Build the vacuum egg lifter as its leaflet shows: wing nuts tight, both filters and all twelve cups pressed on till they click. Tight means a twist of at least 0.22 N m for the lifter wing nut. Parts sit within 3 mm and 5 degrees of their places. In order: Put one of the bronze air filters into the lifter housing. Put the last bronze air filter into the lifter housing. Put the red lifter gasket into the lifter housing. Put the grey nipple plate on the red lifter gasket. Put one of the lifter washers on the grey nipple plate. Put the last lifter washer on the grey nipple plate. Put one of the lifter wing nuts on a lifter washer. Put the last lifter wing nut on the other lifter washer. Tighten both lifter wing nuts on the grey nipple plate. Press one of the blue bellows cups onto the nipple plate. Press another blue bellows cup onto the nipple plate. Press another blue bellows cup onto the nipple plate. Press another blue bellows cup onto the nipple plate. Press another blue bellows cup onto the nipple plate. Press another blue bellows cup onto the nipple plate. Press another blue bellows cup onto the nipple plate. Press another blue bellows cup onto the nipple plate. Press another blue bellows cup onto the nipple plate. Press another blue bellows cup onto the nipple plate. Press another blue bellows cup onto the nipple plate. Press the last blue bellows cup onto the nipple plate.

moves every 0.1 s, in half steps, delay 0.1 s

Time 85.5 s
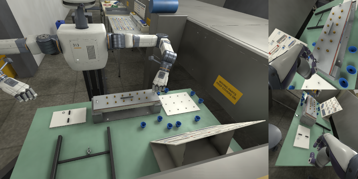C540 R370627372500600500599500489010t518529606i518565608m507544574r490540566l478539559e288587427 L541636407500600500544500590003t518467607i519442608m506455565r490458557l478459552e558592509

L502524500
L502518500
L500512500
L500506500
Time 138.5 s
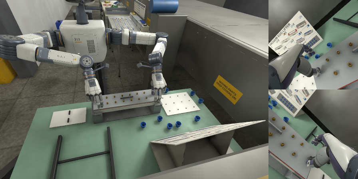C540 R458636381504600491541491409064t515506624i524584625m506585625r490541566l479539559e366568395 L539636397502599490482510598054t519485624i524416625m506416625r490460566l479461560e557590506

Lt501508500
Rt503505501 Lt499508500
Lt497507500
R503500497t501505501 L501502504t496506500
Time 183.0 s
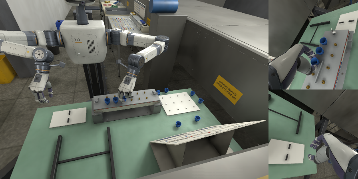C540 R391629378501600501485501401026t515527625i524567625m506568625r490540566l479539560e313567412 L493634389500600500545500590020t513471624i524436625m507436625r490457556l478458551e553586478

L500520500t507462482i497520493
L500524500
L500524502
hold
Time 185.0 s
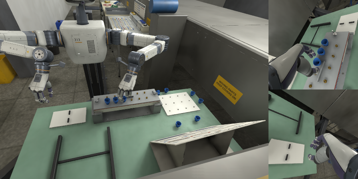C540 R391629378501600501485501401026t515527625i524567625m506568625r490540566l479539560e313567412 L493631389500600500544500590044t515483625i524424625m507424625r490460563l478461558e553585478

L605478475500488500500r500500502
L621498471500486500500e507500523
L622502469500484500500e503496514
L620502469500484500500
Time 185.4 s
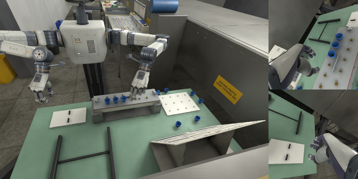C540 R391629378501600501485501401026t515527625i524567625m506568625r490540566l479539560e313566412 L513623384500600500537500593043t515482625i524424625m507424625r490460565l479461559e554584482

L620500469500484500500
L620498468500486498500
L620502469501486498500
L618504470500486498500
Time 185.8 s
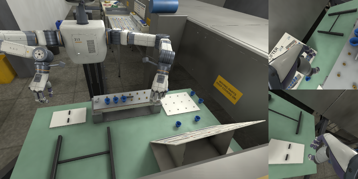C540 R391629378501600501485501401026t515527625i524567625m506568625r490540566l479539560e313567412 L537623378499600500527500596043t515482625i524424625m507424625r490460566l479461560e554585482

L618508470500484500500
L614524471500486498500e486504460
L607544473500486498500e483508455
L591572476500488498500
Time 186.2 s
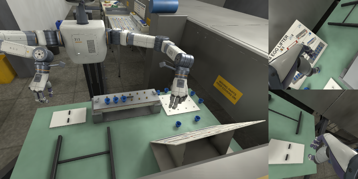C540 R391629378500600501485501401026t515527625i524567625m506568625r490540566l479539560e313566412 L560625373499600500517500598043t515482625i524424625m507424625r490460566l479461560e552586475

L570592481500490498500
L546604487
L525602492
L510584498500498500500
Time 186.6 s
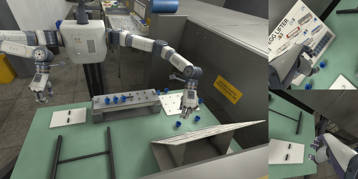C540 R391629378500600501485501401026t515527625i524567625m506568625r490540566l479539560e313566412 L574638369500600500511500599043t515482625i524424625m507424625r490460566l479461560e548592467

L504556499
L502528500
hold
hold
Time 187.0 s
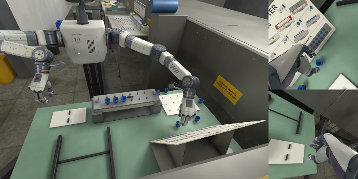C540 R391629378501600501485501401026t515527625i524567625m506568625r490540566l479539560e313566412 L577654369500600501510499599043t515482625i524424625m507424625r490460566l479461560e546598465

hold
L498508499
L498518499498502499500
L498530499
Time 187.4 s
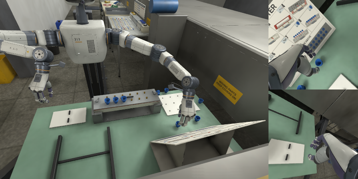C540 R391629378501600501485501401026t515527625i524567625m506568625r490540566l479539560e313566412 L576655368500600500510500599043t515482625i524424625m507424625r490460566l479461560e546598465

L498536499
L498534499
L500526498e496508491
L500516500e499500496
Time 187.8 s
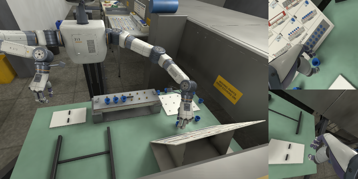C540 R391629378501600501485501401026t515527625i524567625m506568625r490540566l479539560e313566412 L576661368500600499511501599043t515482625i524424625m507424625r490460566l479461560e546601464

hold
hold
Lt500493500i500506500m500506500
Lt500487500i500512500m500512500
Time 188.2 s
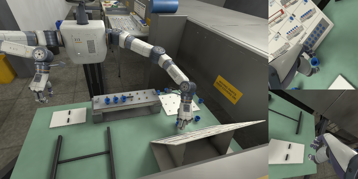C540 R391629378501600501485501401026t515527625i524567625m506568625r490540566l479539560e313567412 L576662368500600499511501599043t515482625i524424625m507424625r490460566l479461560e545601464

Lt500488500i500512500m500512500
Lt500495500i500505500m500505500
Lt501488496i499504498m500503498r500500499l500500499
Lt503475490i498510496m499508495r500500497l501500497
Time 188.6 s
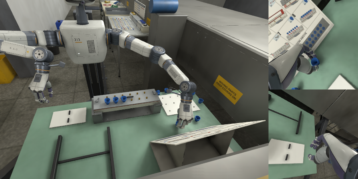C540 R391629378501600501485501401026t515527625i524567625m506568625r490540566l479539560e313567412 L576662368500600499511501599025t515474625i524434626m507434626r490460566l479461559e545601464

L500498500t504467486i498515495m499513494
L500486500t503471488i498516495m499514494r500500497l501499497
L498468500t503472489i497518494m500515494r500500497l501500497
L491440504i497518494l500500498
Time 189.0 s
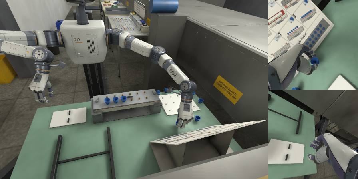C540 R391629378501600501485501401026t515527625i524567625m506568625r490540566l479539560e313567412 L576661368500600499511500599019t515468623i524434625m506435624r490460562l479461556e546601464

R500500500 L479418507r500500497l500500498
L457408516
L436414523m499513495r500499497l500499498
L417430530
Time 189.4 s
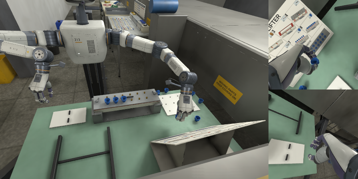C540 R391629378501600501485501401026t515527625i524567625m506568625r490540566l479539560e313567412 L570645370501600499511501599018t515469623i524435625m507435624r490460559l479461554e549594470

L404448535e522470558
L396466537r500499499l500499499e518474549
L392474538
L390478538
